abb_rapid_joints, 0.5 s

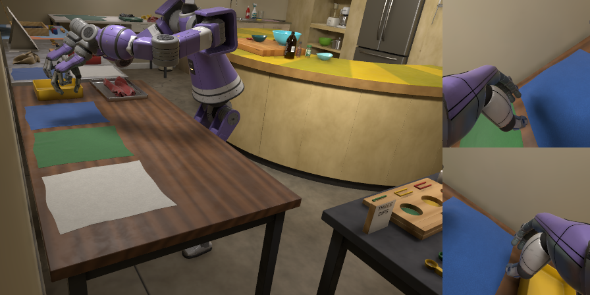R joints 72 16 -34 90 21 -93 32, 612 -101 1010, 0 -1 -100, 100 1 0, 37, tips 15 21 124, 23 73 125, 7 72 125, -10 40 66. L joints 101 34 -81 91 50 -73 60, 611 110 1012, 0 0 -100, -100 -1 0, 36, tips 15 -21 124, 24 -73 125, 6 -72 125, -10 -40 66. Torso joints 471. Base. Camera 804 1503 1409, -49 -77 -41, -86 51 8
T_ROB_R: MoveAbsJ [71.7,16.0,-34.1,90.5,20.5,-93.0,32.3], vmax, fine, tool0;
T_ROB_R: g_MoveTo 36.8;
T_ROB_R: Set_thumb [14.9,20.7,124.3];
T_ROB_R: Set_index [23.5,72.5,125.2];
T_ROB_R: Set_middle [6.7,72.4,124.9];
T_ROB_R: Set_ring [-9.9,40.1,65.7];
T_ROB_L: MoveAbsJ [101.0,34.4,-81.3,91.1,50.1,-73.3,60.2], vmax, fine, tool0;
T_ROB_L: g_MoveTo 36.2;
T_ROB_L: Set_thumb [15.2,-21.2,124.2];
T_ROB_L: Set_index [23.5,-72.8,125.3];
T_ROB_L: Set_middle [6.3,-72.0,125.2];
T_ROB_L: Set_ring [-9.9,-40.1,65.9];
Set_torso [470.9];
Set_base [0.0,0.0,0.0];

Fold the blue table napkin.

T_ROB_R: MoveAbsJ [66.6,15.8,-35.1,85.1,18.1,-83.3,31.9], vmax, fine, tool0;
T_ROB_R: g_MoveTo 36.9;
T_ROB_R: Set_thumb [14.9,20.6,124.1];
T_ROB_R: Set_index [23.4,72.6,125.2];
T_ROB_R: Set_middle [6.7,72.5,124.9];
T_ROB_R: Set_ring [-9.9,40.5,65.2];
T_ROB_L: MoveAbsJ [94.6,31.9,-82.8,85.5,44.3,-66.9,60.9], vmax, fine, tool0;
T_ROB_L: g_MoveTo 36.6;
T_ROB_L: Set_thumb [14.9,-20.6,123.8];
T_ROB_L: Set_middle [6.2,-72.1,125.2];
T_ROB_L: Set_ring [-9.9,-40.1,66.0];
Set_base [0.2,-0.1,0.0];
